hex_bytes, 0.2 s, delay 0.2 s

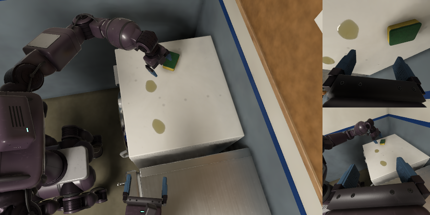R -32 678 33, 6 22 97, 100 2 -7, 94. L 12 878 562, 33 94 -3, 65 -20 73, 94. Camera 1843, 1 93 37, 100 -2 0

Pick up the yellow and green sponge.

8008008018008008000008498A683F79F93FAAF000
